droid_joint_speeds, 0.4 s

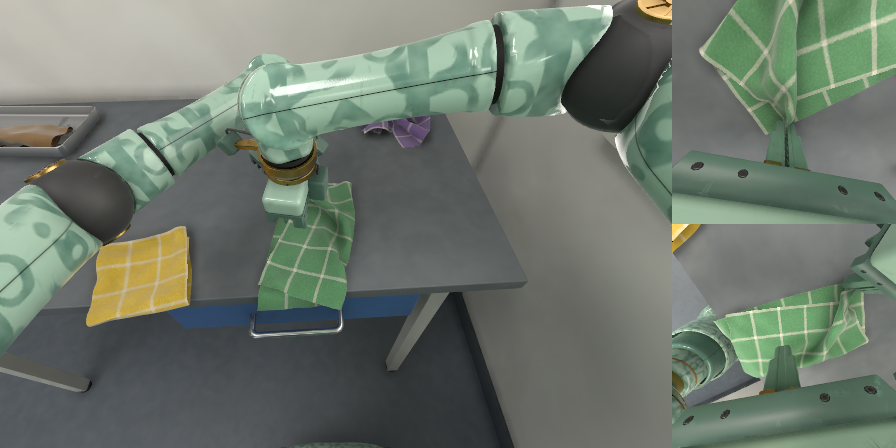R joints 109 1 -105 88 121 -91 31, 461 56 947, 10 -1 -100, 98 -15 10, 0. L joints 80 10 -67 58 102 -117 -58, 606 96 884, 0 1 -100, -65 76 0, 2. Torso joints 295. Base. Head 0 52. Camera 159 0 1323, 61 0 -79, 0 -100 0

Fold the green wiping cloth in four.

[-0.30, -0.25, -0.05, -0.42, -0.02, 0.06, -0.10, 1.00, -0.03, 0.06, -0.01, 0.13, 0.02, -0.01, 0.10, 1.00, 0.000, 0.000, 0.000, 0.000, 0.00, 0.00]
